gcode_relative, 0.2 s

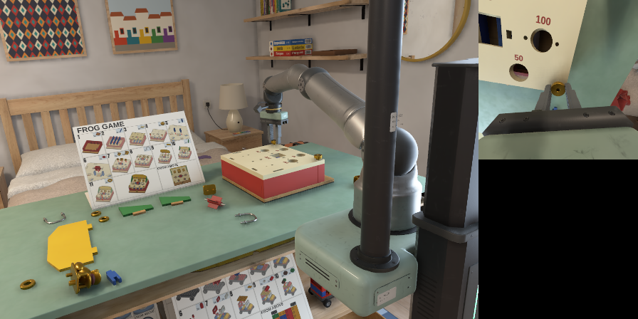R 745 -150 118, 0 0 -100, 95 30 0, 27. Base. Camera -510 645 502, 86 -43 -29, -46 -88 -7

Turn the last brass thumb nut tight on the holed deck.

G91 G1 X0.1 Y-0.4 Z-0.2 A0.1 B0.0 C-22.9 S15.4
